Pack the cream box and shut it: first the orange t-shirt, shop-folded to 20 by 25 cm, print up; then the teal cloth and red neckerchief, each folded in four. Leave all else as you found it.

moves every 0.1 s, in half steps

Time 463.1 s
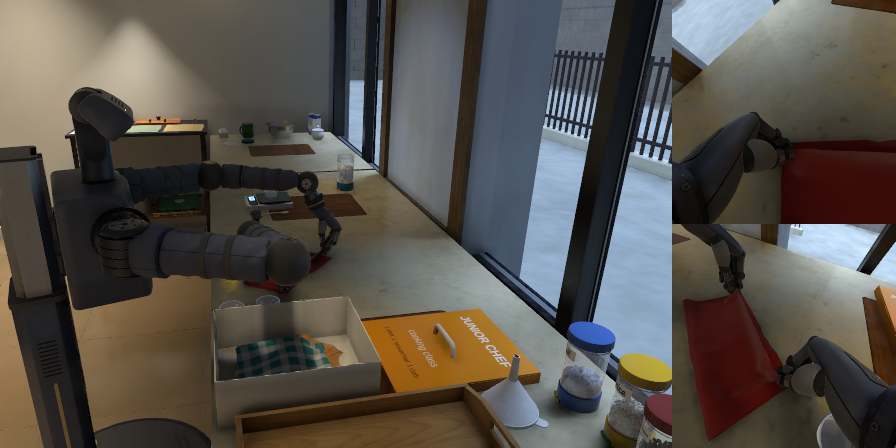C520 R463661579479590537596513523000t513546625i522550626m504551627r488547622l472549609e478601481 L492661636476596484403476504000t516452624i522444627m504455625r487453622l472452610e401604647

L500502500500500500500
R500498500
hold
hold
Rt504512496i499497499m500495497r500503500l500502500 L501498499t501490496i498511496m500500498r500498500l500497500
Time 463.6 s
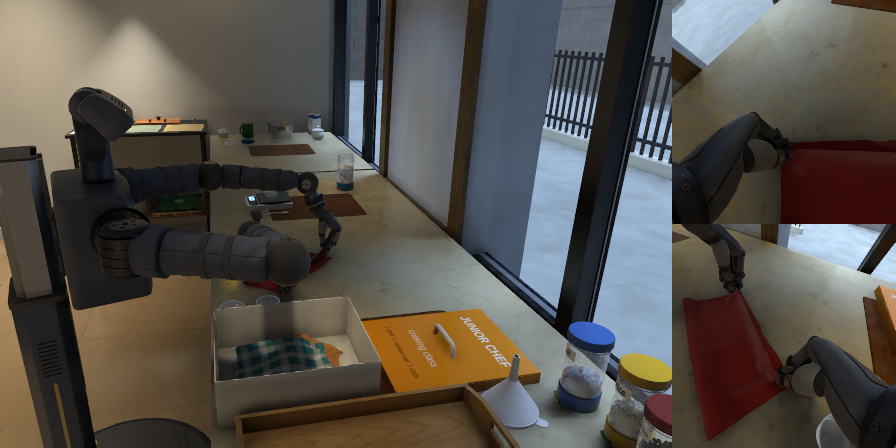C520 R463661579478591536596514523000t513546625i522550626m504551627r488547622l472549609e478601481 L492661636476596484403476504000t516452624i522444627m504454625r487453622l472452610e401604647

R501500499t503500499i499502499m500503499r500508500l499508501 Lt500502499i499503497m500491501r500492500l499493500
Rt503489500i499505499m500509499r500510500l499515501 Lt500513500i499494499m500488500r499487501l500488500
Rt503487500i499511501m500508499r500513501l500511500 Lt500515500i499497498r500491500
Rt504487499i499514500m501508499r500508500 L500500500t499516500i499497498m500489500r501493500
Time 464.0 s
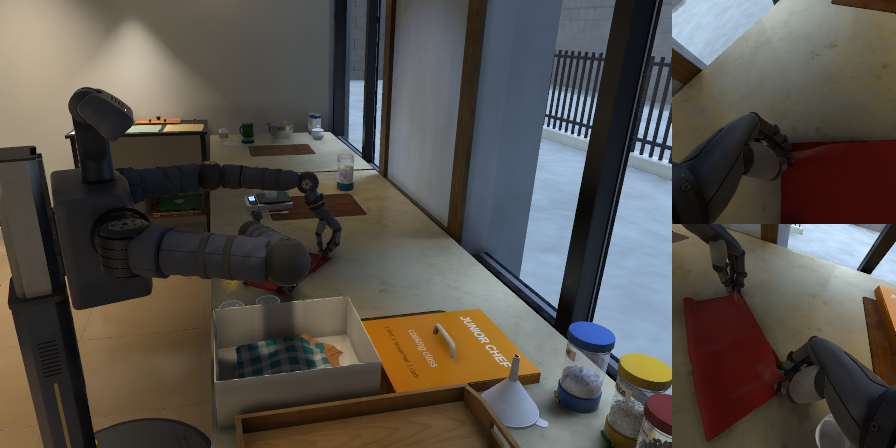C520 R463661579478591536596514523003t514538625i521554626m503558626r488557622l471561610e478601481 L492661636476596484403476504004t516461624i521440626m504444625r487442622l472441610e401604646

Rt501492499i500509499m501503499l501502499 Lt499507500i500499499m500495500l501496500
Rt500498500i500501499m501501500
Rt499498500i500501499m500502500r500503500l500504500 Lt500503501i500496501m500496501r500495500l500494500
R501498499t500498500i500502500m500503500r500504500l500505500 L501500499m500496500
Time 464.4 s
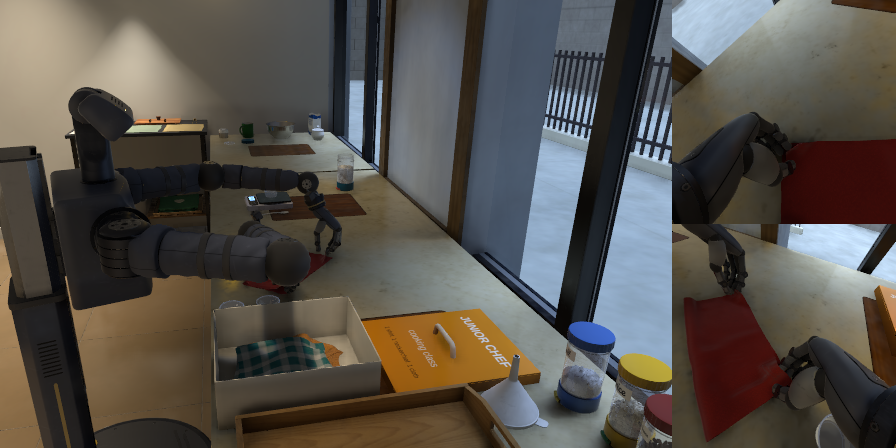C520 R463661579478591536596514523016t515531624i521562625m504561625r488562622l472563609e478601481 L492661636476596484403476504015t515469624i521438625m504439625r488439622l473437610e401604646

R504498499t500497500 L506498497
R507496496t500494500i500505500m500506500r500506500l500506500 L507496496t500505500i500495500m500494500r500494500l500494500
R510494496t500497500i500503500m500504500r500503500l500503500 L510492496t500501500i500499500m500498500r500498500l500498500
R510488496t500494500i500506500m500507500r500506500l500506500 L510488496t500507500i500494500m500494500r500493500l500494500
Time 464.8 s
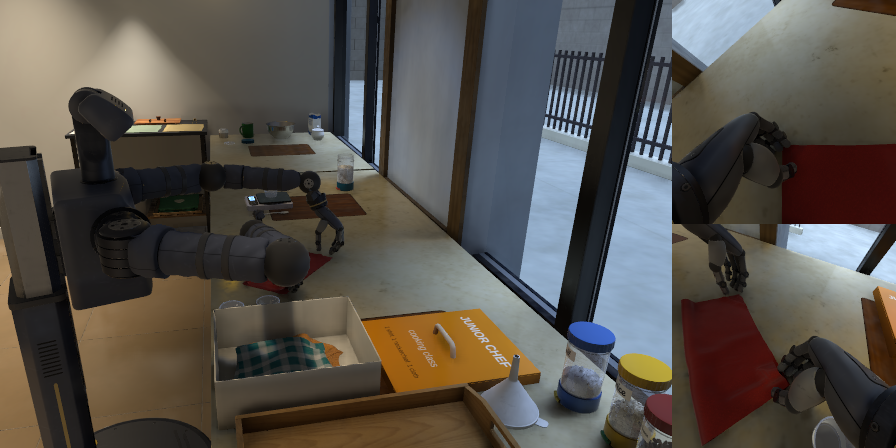C520 R465660578478591536596514523026t515526624i521567625m504568625r488568622l472570609e478600479 L494660635476596484403476504025t515473625i521434625m504433625r488432622l472430610e403604645

R510484496t500497500i500503500m500503500r500503500l500503500 L511484495t500502500i500499500m500499500r500499500l500499500
R509478495t500495500i500504500m500504500r500505500l500504500e497480491 L509478495t500506500i500494500m500495500r500495500l500495500
R507474496e499474490 L506474497
R503470497e499480490 L504470499
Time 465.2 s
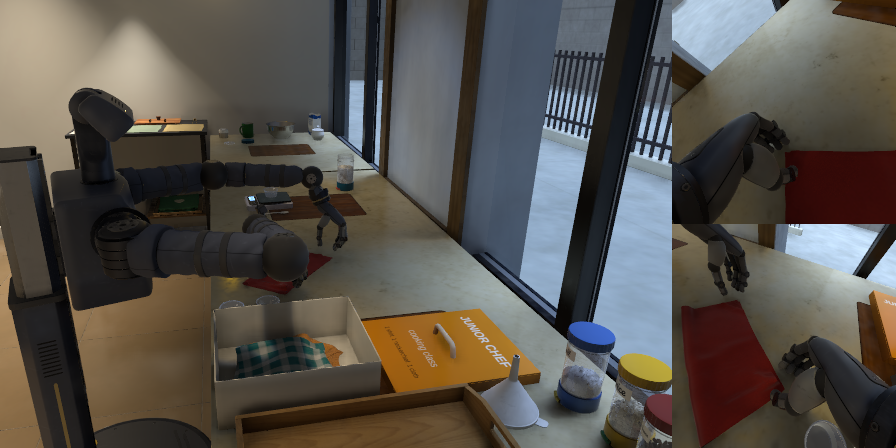C520 R467656577478591537596514523035t515522624i521571625m504572625r488573622l472574609e477596477 L496656635476596484403476504034t515478625i521429625m504429625r488428622l472426610e405602643

R501472499e499486493 L503472497e506478497
R501478499 L501478499
R501484501 L500482500
R500492500
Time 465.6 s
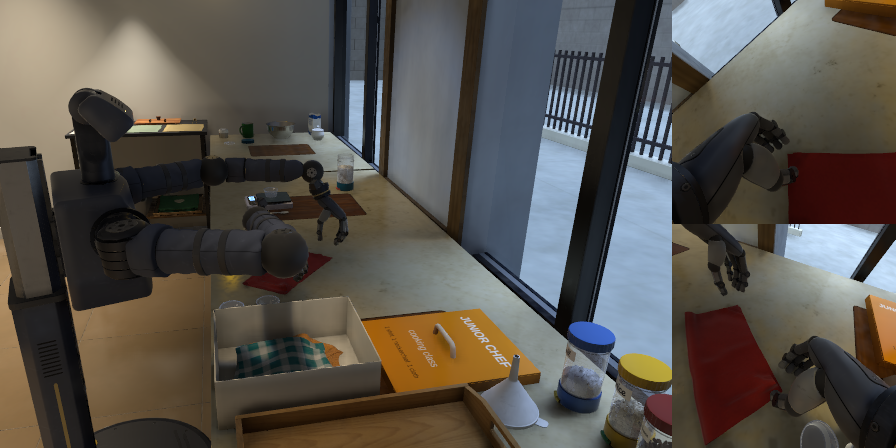C520 R467651577478591537596514523036t515521624i521572625m504572625r488573622l472574609e477594477 L496651634476596484403476504037t515479625i521427625m504428625r488427622l472425610e405598642

hold
hold
hold
R500500503499496499500i500501500m500501500l500501500 L496498501500498500500
R500500506500492497500t500499500r500501500 L490498504501494499500t500501500i500499500m500499500r500499500l500499500
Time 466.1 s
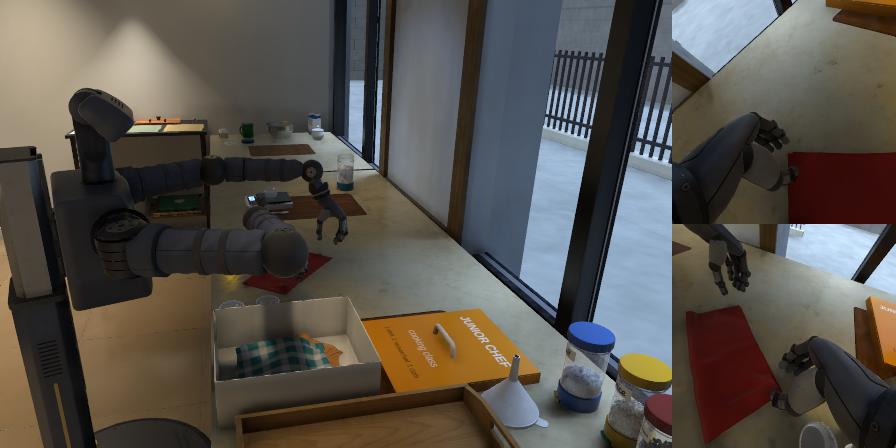C520 R467651577478591536596513525036t515521624i521572625m504573625r488573622l472575609e477594477 L496651634476596484403476503037t515479625i521427625m504428625r488427622l472425610e405598643

R501498510499486496500i500501500 L484498507502490496500
R503500511496482493500t500498500i500502500m500501500l500502500 L479498507500486494500t500502500i500499500m500498500r500498500l500498500
R502500514496478490500i500501500 L473498506500484494500
R501500516497476491500i500502500m500502500r500501500 L470498506500482494500i500499500l500498500
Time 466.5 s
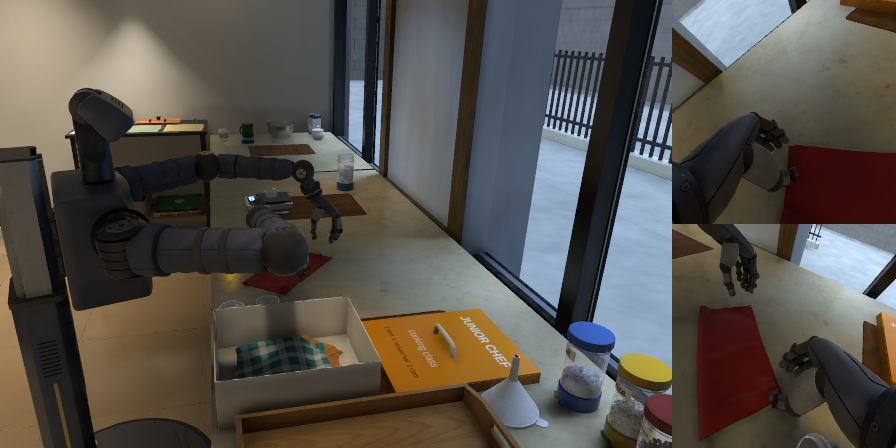C520 R468651579478593531593509536039t515520624i521574625m504574625r488574622l472577610e477593478 L492651636481597483402480494039t515480625i521426625m504426625r488425622l472424610e398597650

R502498517497476491500 L469498505502482493500m500499500r500499500
R504500518496478490500t500498500m500502500r500502500l500501500 L467498503502482493500t501501500i500498500m500499500r500499500
R504500521496476490500i500501500e501488518 L467498503502482493500m500499500r500499500
R505500523496476490500i500501500m500501500r500502500l500502500 L467500503500482494500t500502500i500498500m500498500r500498500l500498500
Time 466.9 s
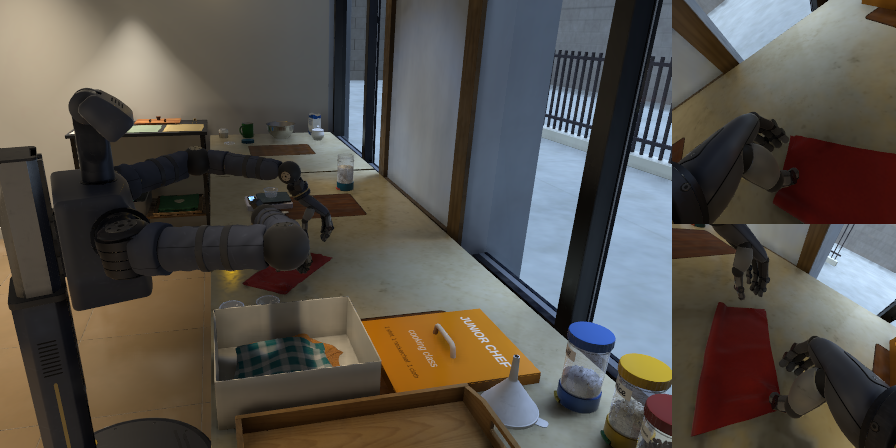C520 R469651584480595524584504554043t515518624i521575625m504576625r487576622l472578610e477592480 L485650637490598482403486479042t515481625i521424625m504425625r488424622l472422610e388594657

R505500523496476490500i500501500 L465500503500482494500
R505502523497476491500t500498500i500502500m500501500r500502500l501502500 L466498502502482493500t500502500i500499500r500498500
R505500523499476490500 L466498502502484493500i500499500m500499500e461486520
R504502524496476490500m500502500l500502500 L465500501500484494500t500502500i500499500m500499500r500499500l500499500e464488518
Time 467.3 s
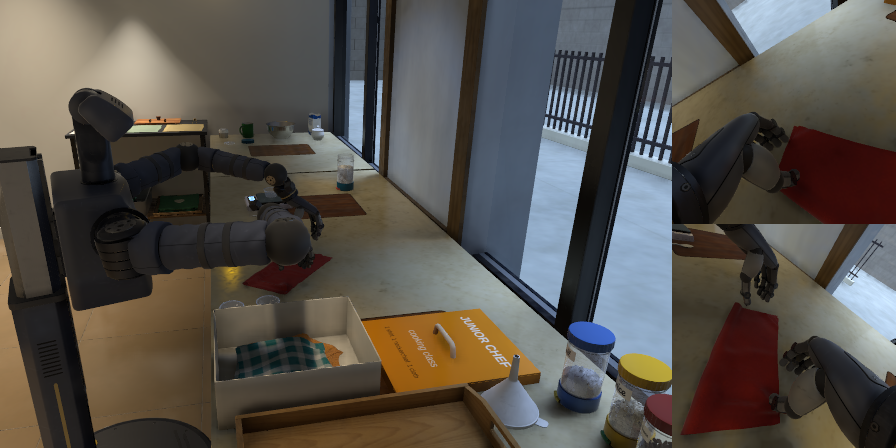C520 R470652588483597518573500568046t514516624i521577625m504577625r487578622l473580610e478591484 L477650637497598482406491467045t515483625i521423625m504423625r487422622l472421610e380592662

R505502526496478490500 L465500501500482494500i500499500r500499500e466492516
R505502528497478491500t501499500i500501500r500501500 L465502501502482493500i500499500m500499500r500499500l500498500e467494515
R506502533497476491500 L460502499503482494500i500499500
R509506536496476490500t500498500i500502500m500501500r500502500l500501500 L459502498502482496500t500501500i500498500m500499500r500499500
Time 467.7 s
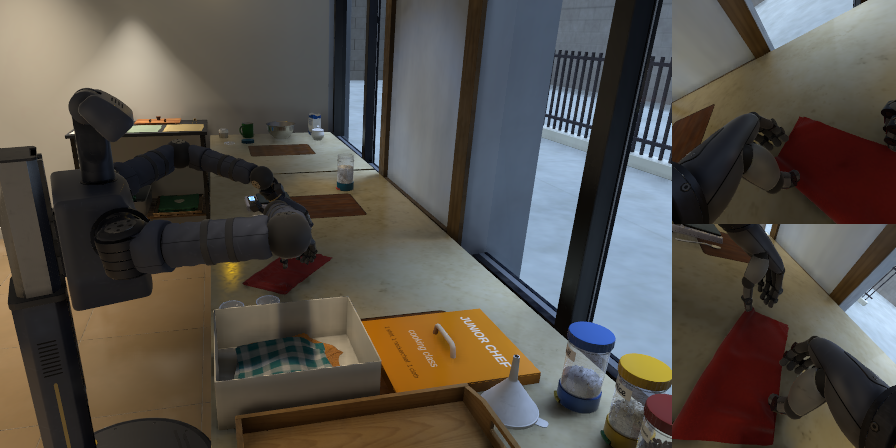C520 R471652595487598513560497580048t515516624i521578625m504578625r487579622l472581610e478590490 L470651637504598483411496454047t515484625i521422625m504422625r487421622l472419610e372591666

R509508538496476490500i500501500 L456502498500482494500i500499500m500499500r500499500
R508510540496476490500i500501500m500501500 L455506499502482493500t500502500i500499500m500498500r500498500l500499499
R508512540496476490500m500501500 L456508498502482493500i500499500m500499500r500499500
R509514538499476490500t500499500i500501500m500501500r500501500l500501500e496498540 L458506496500482494500m500499500r500499500l500499500
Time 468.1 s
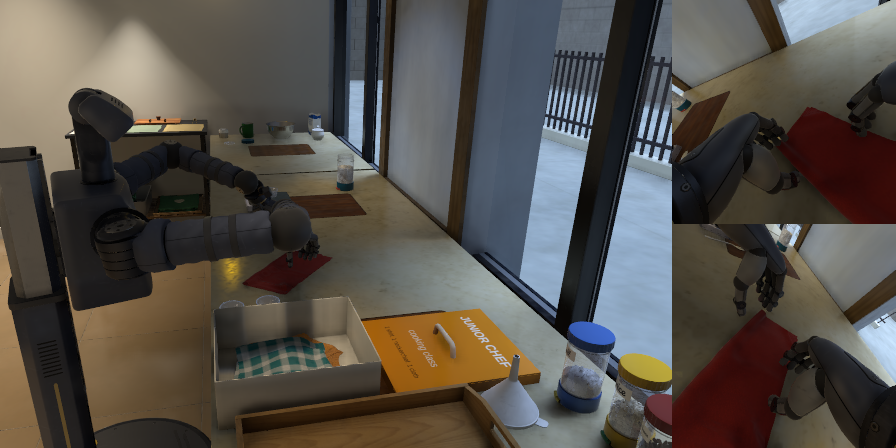C520 R473655603492599508545496589050t515514624i521579625m504579625r487580622l472582610e478590498 L461652637512598485418501442050t515486625i521421625m504420625r487420622l472418609e365592669

R509516533499476490500m500501500e496500534 L462506495500482494500i500499500
R506518524497478491500 L466508496502484496500
R504524516497486494500 L473508495503490497500
R504528510 L479508495501494499500
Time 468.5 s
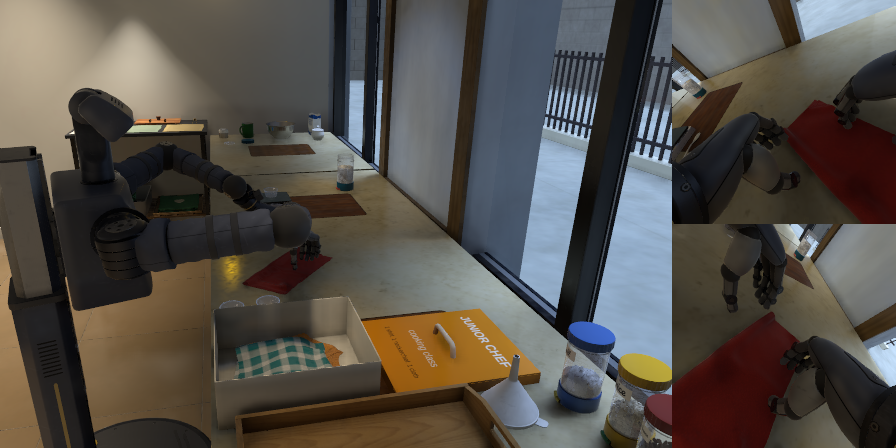C520 R475659608497600505533496594051t515514624i521580625m504580625r487581622l472582610e477591504 L455653636517598487424504435051t515486625i521420625m504420625r487420622l472418610e360594670

R503528506 L486506494
R501522501500500500500 L492504497
R501512499 L496502498
hold
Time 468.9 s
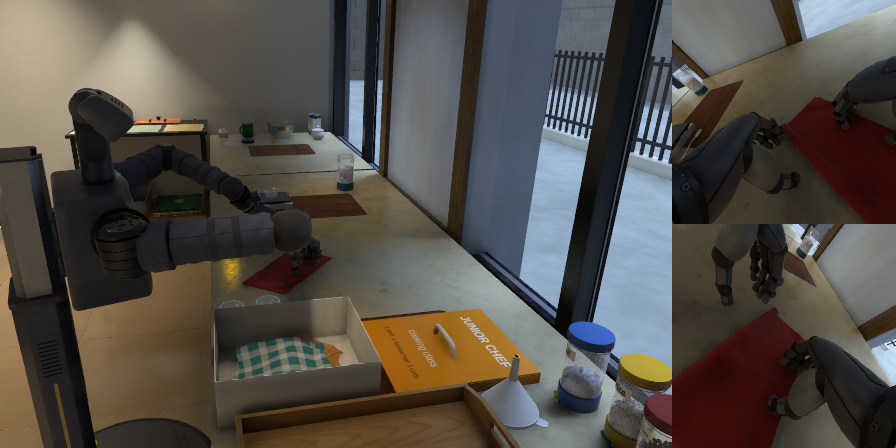C520 R475663608497600505532496595051t515514624i521580625m504580625r487581622l472582610e477594506 L452654635517598487425504434051t515486625i521420625m504420625r487420622l472418610e359594670

R500500500
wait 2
R500502500
R500504500
R500504500
R499504499
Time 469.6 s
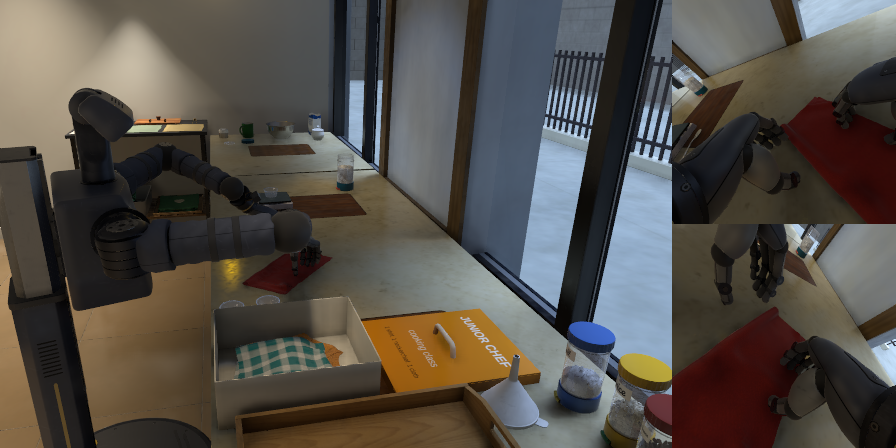C520 R475664609497600505532496595051t515514624i521580625m504580625r487581622l472582610e477594506 L452654635517598487425504434051t515486625i521420625m504420625r487420622l472418610e359594670

R499504499
R500504500
hold
R500504500
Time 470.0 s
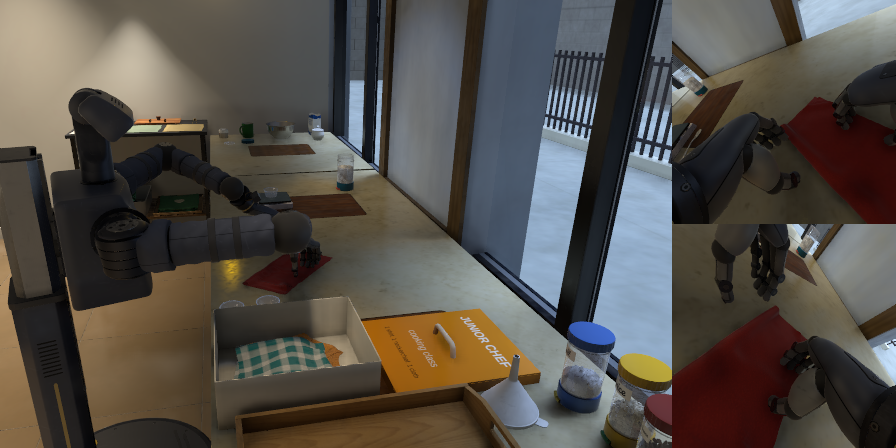C520 R475665608497600505532496595051t515514624i521580625m504580625r487581622l472582610e477595506 L452654635517598487425504434051t515486625i521420625m504420625r487420622l472418610e359594670

hold
R500504500
hold
R500504500t500504500i500496500m500496500r500496500l500497500
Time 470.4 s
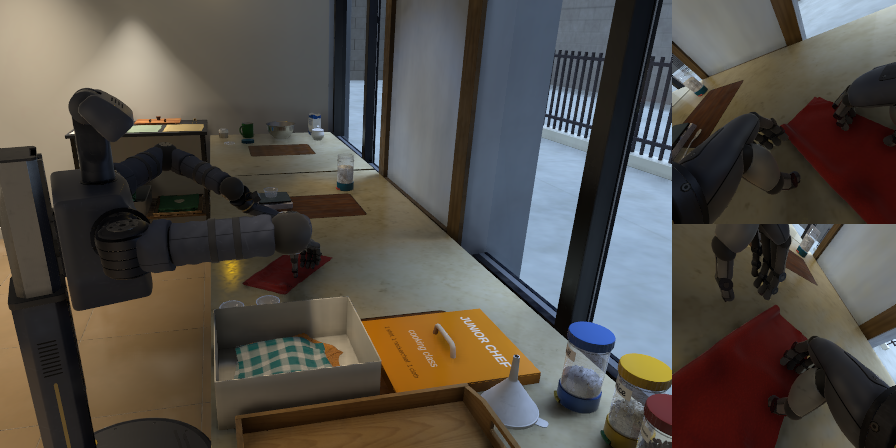C520 R475666609497600505532496595051t515514624i521580625m504580625r487581622l472582610e477595506 L452654635517598487425504434051t515486625i521420625m504420625r487420622l472418610e359594670

Rt500505500i500495500m500495500r500495500
Rm500495500r500495500l500496500
Rt500505500i500496500m500495500r500495500l500496500
Ri500496500m500495500r500494500
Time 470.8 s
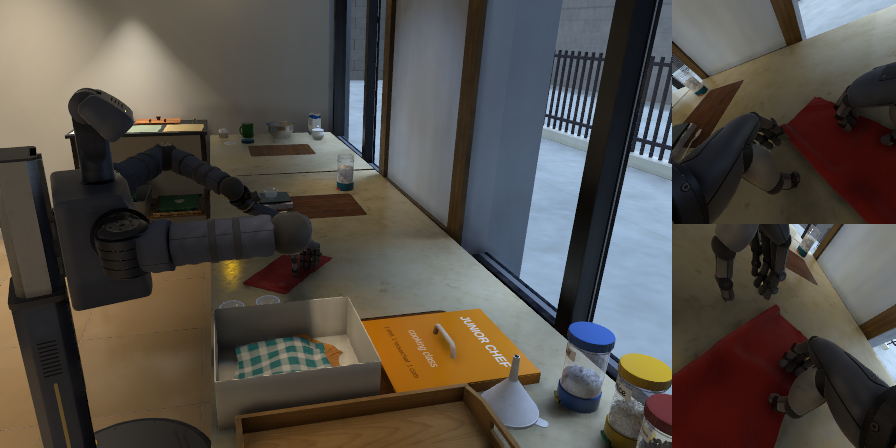C520 R475666608497600505532496595042t515517624i521575625m504574625r487575622l472578610e477596506 L452654635517598487425504434051t515486625i521420625m504420625r487420622l472418610e359594670

Ri500496500m500495500r500494500l501496500
R500504500t500504500i500496500m500495500r500494500l501496500
R500506500i500496500m500495500r500494500
Ri500496500m500495500r500494500l500496500
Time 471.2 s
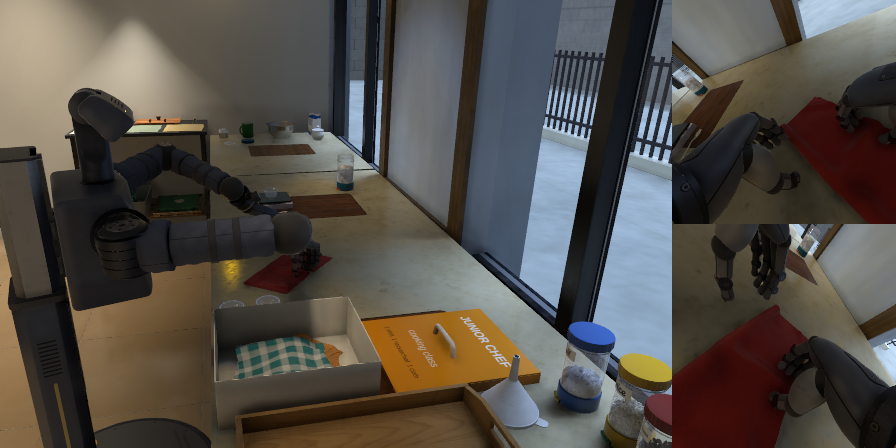C520 R475666608497600505532496595035t515520624i521570625m504569625r487569622l473574610e477596506 L452654635517598487425504434051t515486625i521420625m504420625r487420622l472418610e359594670

Rt500504500i500496500m500495500r500494500l500496500
Ri500496500m500495500r500494500l500496500
R500508500t500504500i500496500m500495500r500494500l500495500
Rt500504500i500496500m500495500r500494500l500495500
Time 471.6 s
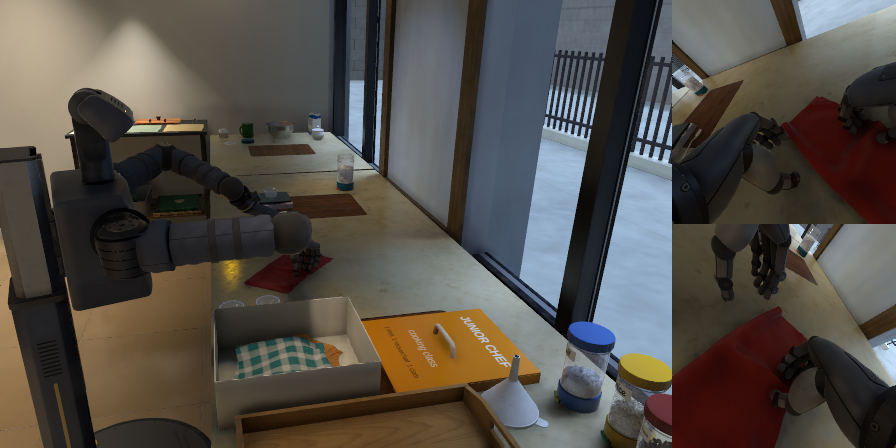C520 R475666609497600505532496595026t515523624i521565625m504562625r487560622l473569610e477596506 L452654635517598487425504434051t515486625i521420625m504420625r487420622l472418610e359594670

Rt500504500i500496500m500495500r500494500l500495500
Rt500504500i500496500m500495500r500494500l500494500
Rt500504500i500496500m500495500r500494499l500494500
R500506500t500505500i500496500m500495500r500494499l500494500
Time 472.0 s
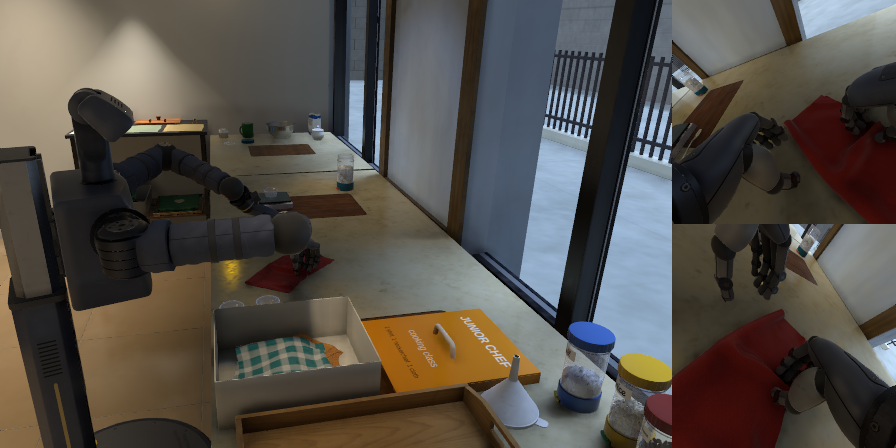C520 R475666609497600505532496595017t515526624i521560625m504556625r487553622l472562610e477596506 L452654635517598487425504434051t515486625i521420625m504420625r487420622l472418610e359594670

Ri500495500m500495500r500494500l500494500
Rt500505500i500495500m500495500l500494500
R499508499t500505500i500495500m500495500l500494500
Rt500505500i500495500m500495500l500494499
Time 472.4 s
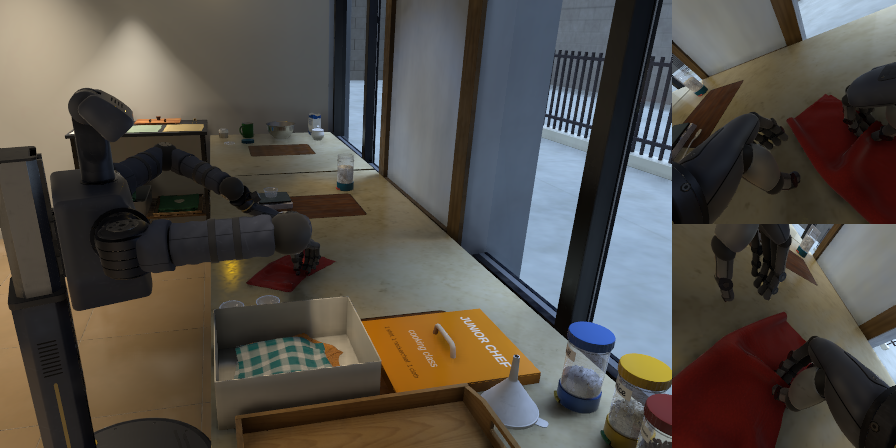C520 R475666609497600505532496595007t515530624i521554625m504550625r487547622l472554610e477596506 L452654635517598487425504434051t515486625i521420625m504420625r487420622l472418610e359594670

Rt500506500i500495500l500495499
Rt500507500i500494499
Rt500503500m500499500
Rt500509498i500495499m500496499
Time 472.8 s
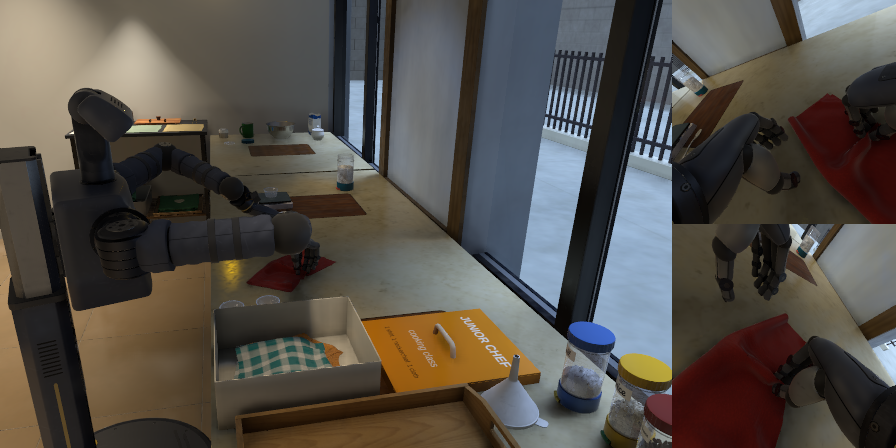C520 R475666609497600505532496595002t515532625i521550626m504548626r487547622l472549609e477596506 L452654635517598487425504434051t515486625i521420625m504420625r487420622l472418610e359594670

R501508499t501515496i499493498m500495498
Rt501519494i499491496m501495497
hold
hold
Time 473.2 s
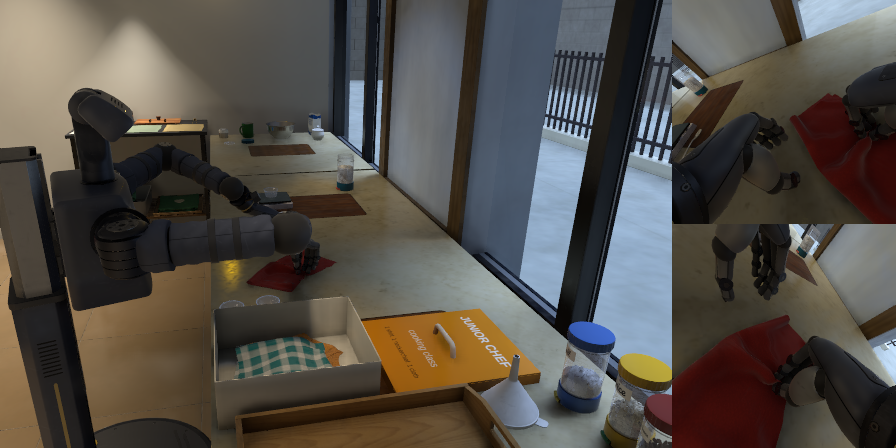C520 R475666608497600505532496595000t516535625i522549625m505547625r487547622l472549609e477596506 L452654635517598487425504434051t515486625i521420625m504420625r487420622l472418610e359594670

hold
Rm500495498
R500508500
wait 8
R500506500501498501500 L501500499
R500506500503494506500 L503500497
R501504499501492510500 L503502494
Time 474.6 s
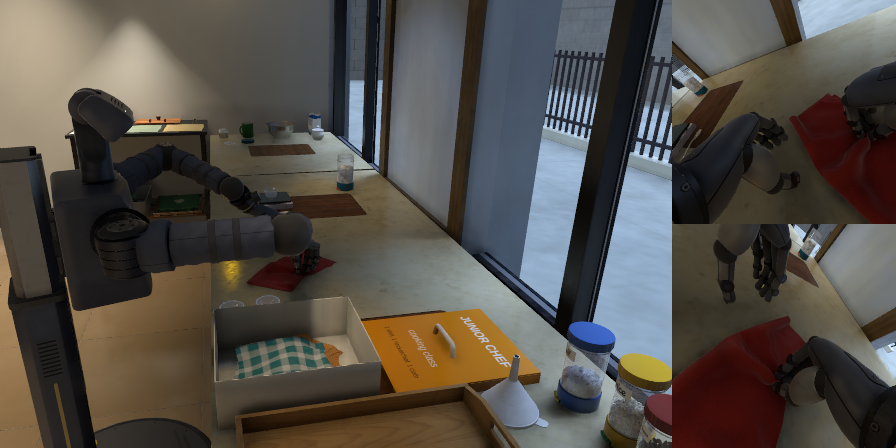C520 R475666609494600506530496595000t516535625i522549625m504547626r487547622l472549609e477596505 L453654635517598487425504434051t515486625i521420625m504420625r487420622l472418610e360594670

R503502497501490513500 L503502492
R503500500502490514500 L505502487501500501500
R503498500504488516500 L506502483e521492493
R503498500505488517500 L506502480501500501500
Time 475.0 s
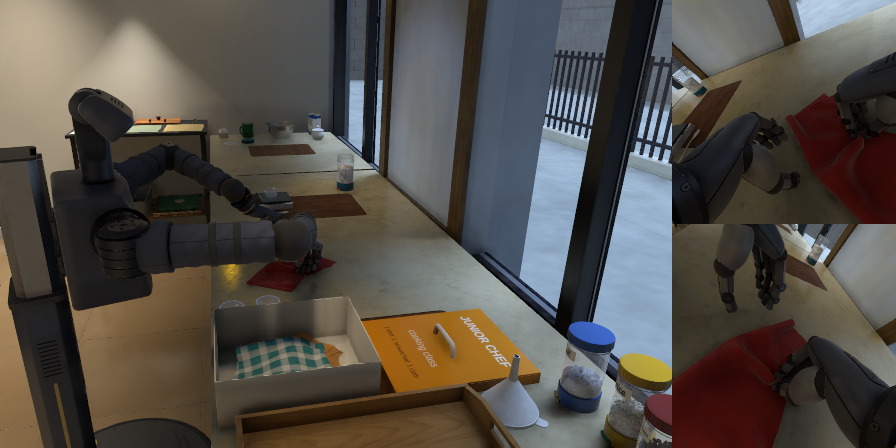C520 R475665609485599507523497597000t516535625i522549625m504547626r487547622l472549609e478599504 L453654632516598488425504434051t515486625i521420625m504420625r487420622l472418610e362594669

R504500499504488516500 L505502479
R501500499504490513500 L505506473501500501500
R500498500503490511500 L508508468503500503500
R503500500503492511500 L508510462
